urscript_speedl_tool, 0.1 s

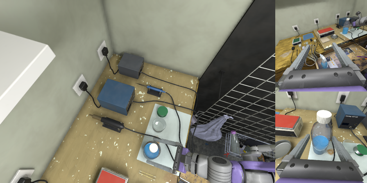R 61 647 64, -83 47 30, 34 0 94, 80. L 225 513 -479, -75 28 59, 63 4 78, 80. Camera 1564, 0 89 47, 100 1 0

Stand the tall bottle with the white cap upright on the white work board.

speedl(in_tool([0.015, -0.002, -0.181, 0.00, 0.00, 0.00]), a=5) # right
rq_move(0) # right
speedl(in_tool([0.000, 0.000, 0.000, 0.00, 0.00, 0.00]), a=5) # left
rq_move(0) # left
